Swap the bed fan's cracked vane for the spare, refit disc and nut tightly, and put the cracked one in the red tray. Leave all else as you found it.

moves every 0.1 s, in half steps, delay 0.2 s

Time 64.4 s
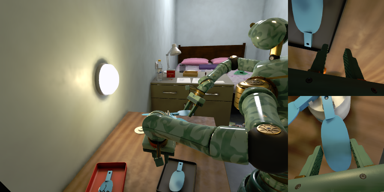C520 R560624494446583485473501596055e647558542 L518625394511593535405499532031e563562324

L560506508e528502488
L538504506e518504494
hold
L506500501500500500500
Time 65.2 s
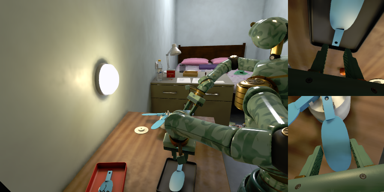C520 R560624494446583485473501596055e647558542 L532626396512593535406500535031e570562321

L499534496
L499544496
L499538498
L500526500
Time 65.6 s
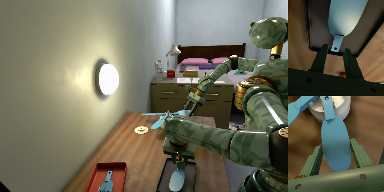C520 R560624494446583485473501596055e647558542 L532633395513593535406500535031e569563322

L502512499
L502504499
hold
hold
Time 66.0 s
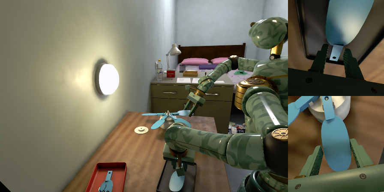C520 R560624494446583485473501596055e647558542 L532637395513593535406500535031e568563322

L500498500500500500468
hold
hold
hold
hold
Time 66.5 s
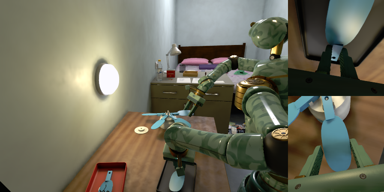C520 R560624494446583485473501596055e647558542 L532637395513593535406500535017e568563322

hold
L502486499
L501472502500498500500e509502498
L502456506e507502499
L501446517499494498500
L501442543495484494500
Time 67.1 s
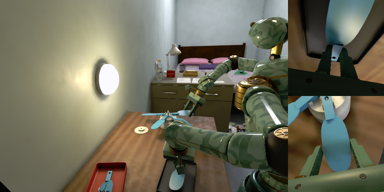C520 R560624494446583485473501596055e647558542 L532631396512593535406500534017e570563322

L501444573489468489500
L501450591483448485500
L500456600478432482500e383506565
L500462600474416480500e374504589
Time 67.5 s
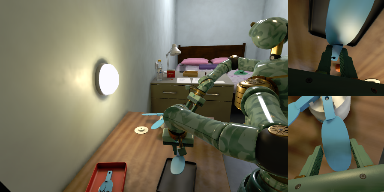C520 R560624494446583485473501596055e647558542 L532620409511595529401509511017e556562327

L500466597471404482500
L502472593470398485500
L501472588470394488500
L502474583471394492500
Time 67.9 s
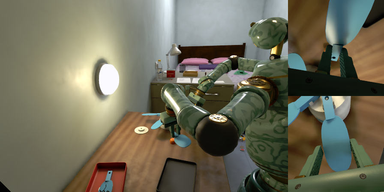C520 R560624494446583485474501596055e647558542 L532613430509599515418515445017e531561349

L500476581472394497500e441482628
L500478581471392502500e455476630
L501478578472392507500
L502480580473394511500
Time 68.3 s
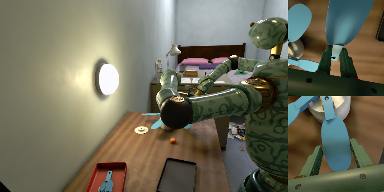C520 R560624494446583485473501596055e647558542 L532608445506600500472502404017e518558377

L502480583476394514500
L501480588475396520500
L501482591476398524500
L503486597478400527500
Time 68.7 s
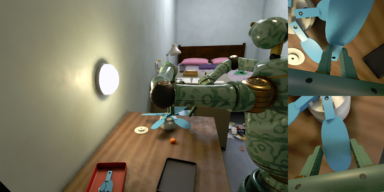C520 R560624494446583485473501596055e647558542 L532604465503598481556483419017e516554404

L501490601480408529500
L501500601483422526500
L501512598487438526500e563492616
L500532577492458519500e556506591
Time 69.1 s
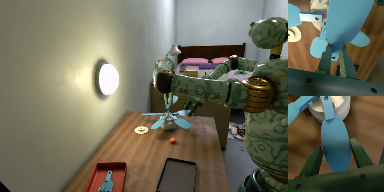C520 R560624494446583485473501596055e647558542 L532602484501595467594488469017e525551433

L499544554497474512500
L497544528499488506500
L497536510
L498522501501500502500
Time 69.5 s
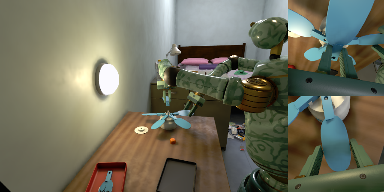C520 R560624494446583485473501596055e647558542 L532609499500592462600499498017e535554447

hold
hold
hold
L502502499
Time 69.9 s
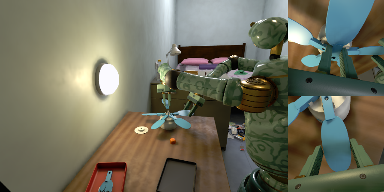C520 R560624494446583485473501596055e647558542 L532613499500592462600500499017e535556448

L500506497
L500508497
L500510497
L502510499
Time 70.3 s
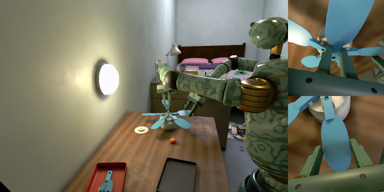C520 R560624494446583485473501596055e647558542 L532614499500592462600500499017e534557447

L502510499
L502510499502502499500
L500510497
L500510497
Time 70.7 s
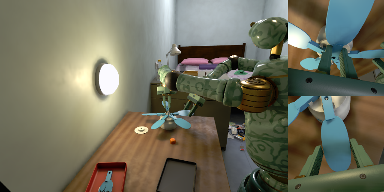C520 R560624494446583485473501596055e647558542 L532617499500593462600499498017e534559447

L502510499
L502510499
L502510499
L500510497
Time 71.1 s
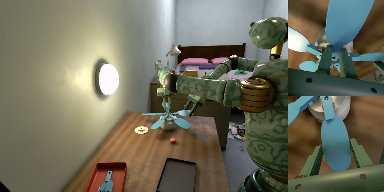C520 R560624494446583485473501596055e647558542 L532619499500593462600499498017e534560447

L502512499
L500508500501500502500
L500502500
hold
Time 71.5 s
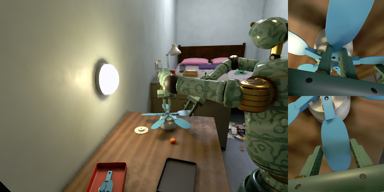C520 R560624494446583485473501596055e647558542 L532621499500593463600500498017e534562447

hold
L500498500500500500515
hold
hold
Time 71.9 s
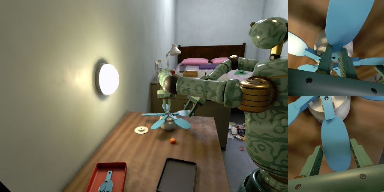C520 R560624494446583485473501596055e647558542 L532621499499593463600500498032e533562447

hold
L502496499
L502484499
L500466497500500500523
L495444494503498500500
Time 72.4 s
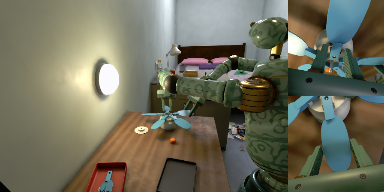C520 R560624494446583485473501596055e647558542 L532620499499593463600500498032e533561447

L485434491504496502500
L472442484507496502500
L453462473511494501500
L431486461517490502500
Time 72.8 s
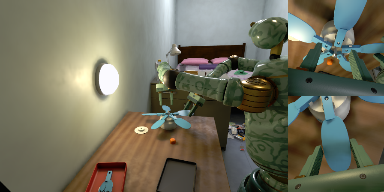C520 R560624494446583484473501596055e647558542 L529608497499594466600501500055e531554443

L414506453522486503500
L408522451525486503500
L408534451525484503500
L412544453525484503500
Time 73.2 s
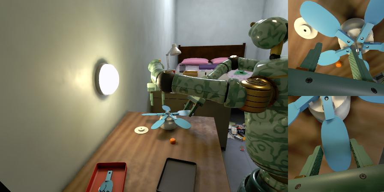C520 R560624494446583485473501596055e647558542 L510609487500599483599502510055e521556427

L418554455524486501500
L436564464517490502500
L455564475511494501500
L476550489
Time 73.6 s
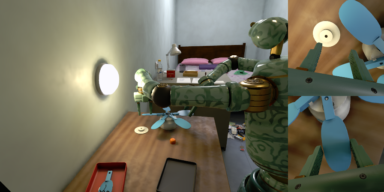C520 R560624494446583485473501596055e647558542 L495620479500600497598500519055e517566412

L491534495503498500500
hold
hold
hold
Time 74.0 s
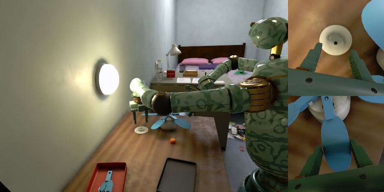C520 R560624494446583485473501596055e647558542 L492628477500600500598500521055e517570410

hold
L500510500
L500522500
L500536500
L500544500
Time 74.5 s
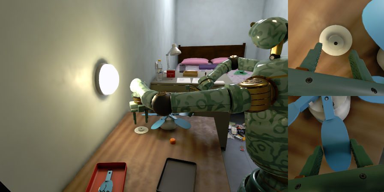C520 R560624494446583485473501596055e647558542 L492629477500600500598500521055e517572410

L502542499
L502528499
L502512499
hold
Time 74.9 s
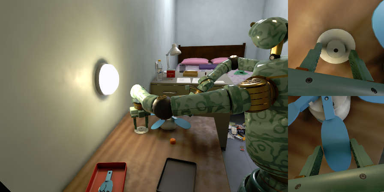C520 R560624494446583485473501596055e647558542 L492638477500600499598500521055e518576410

hold
L500500500500500500460
L500500500500500500460
L502498499500500500460
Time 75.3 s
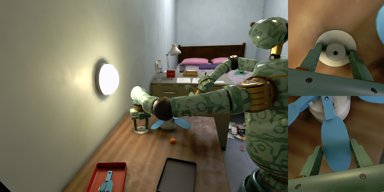C520 R560624494446583485473501596055e647558542 L492639477500600500598500521054e518576410

hold
hold
hold
L500486500
L500472500
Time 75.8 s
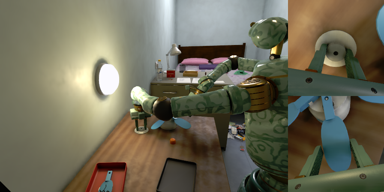C520 R560624494446583485473501596055e647558542 L492639477500600500598500521036e518576410

L503448500500504500500
L506428501500506500500
L511410504500510500500
L520406509500516500500
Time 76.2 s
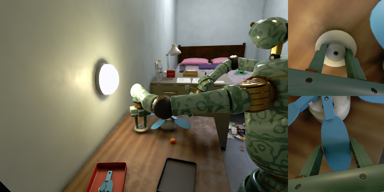C520 R560624494446583485473501596055e647558542 L492629478500600500598500518036e517571410

L532414518500518500500
L544430526500518500500
L560452537499518498500
L573470544499516498500
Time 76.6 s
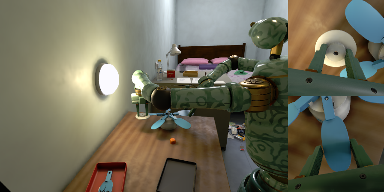C520 R560624494446583485473501596055e647558542 L497613480500600500600500508036e517562411

L576486544500514500500
L569496539500510500500
L551500529
L532500518500502500500
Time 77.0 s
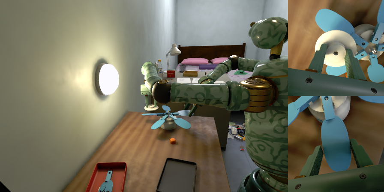C520 R560624494446583485473501596055e647558542 L511608489500600499600500497036e518560419

L515500509
hold
hold
hold
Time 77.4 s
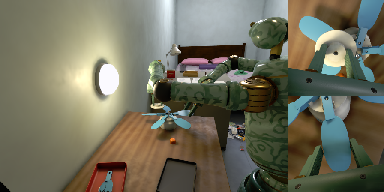C520 R560624494446583485473501596055e647558542 L517608493500600499600500495036e519561421

L511498494
L523500490
L539500485
L550502483
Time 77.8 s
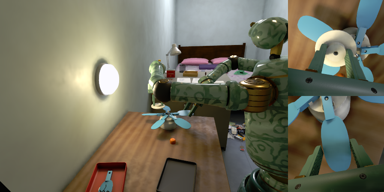C520 R560624494446583485473501596055e647558542 L519608492500600499600500495036e519561420

L554506481
L551510480
L534514486
L518516494
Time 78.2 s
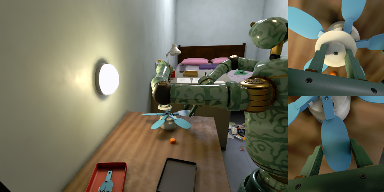C520 R560624494446583484473501596055e647558542 L530610488500600500600500495036e518563417

L506510498
hold
hold
L502500499
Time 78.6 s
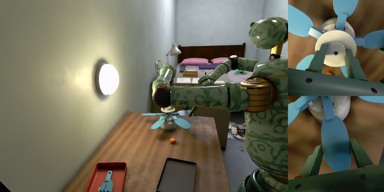C520 R560624494446583485473501596055e647558542 L532612487500600499600500495036e518565417

L502504499
L502508499
L502510499
L502510499
L502512499
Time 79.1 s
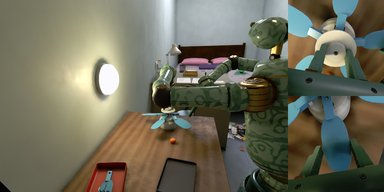C520 R560624494446583485473501596055e647558542 L532613487500600499600500495036e518566417

L500510500
L500510500
L502510499
L502512499
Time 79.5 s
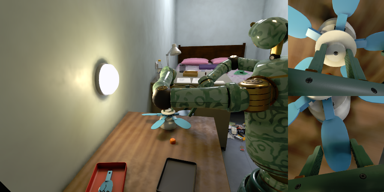C520 R560624494446583485473501596055e647558542 L532616487500600499600500495037e518567417

L502516499
L500500500
hold
hold
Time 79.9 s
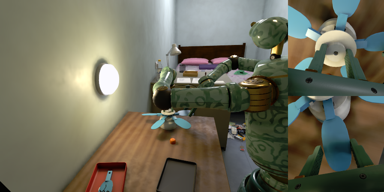C520 R561624494446583485473501596055e647558542 L532616487500600499600500495036e518567417

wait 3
L502500499
hold
L502502499
hold
